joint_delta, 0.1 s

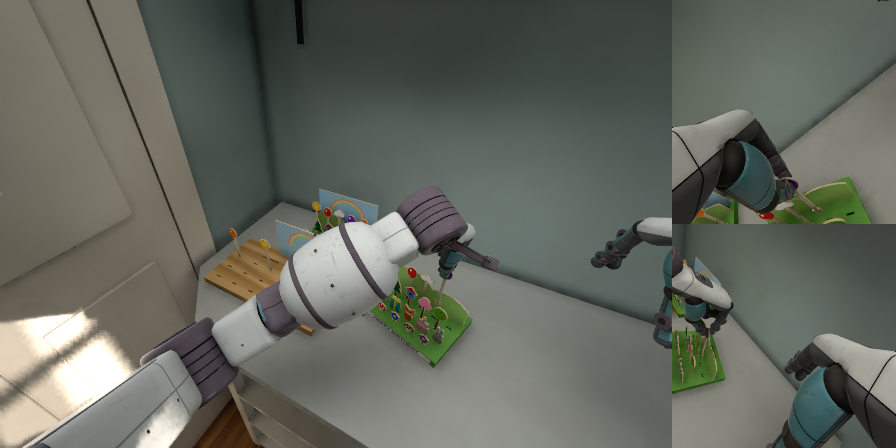R joints 16 90 9 133 67 -67 48, 546 -392 323, 0 0 -100, 100 0 0, 119, tips 21 -14 152, 30 130 154, 6 130 155. L joints 67 11 -53 105 23 -84 33, 696 -171 193, 10 -5 -99, -86 49 -11, 0, tips 21 -49 153, 25 -67 155, 9 -55 79. Torso joints 502. Base. Head 7 37. Camera 187 10 685, 79 10 -61, 13 -99 0

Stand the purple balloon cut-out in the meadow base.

R500498500500500499499500 L486502495495489519501500t501488496i502512496m500500500 B500500500
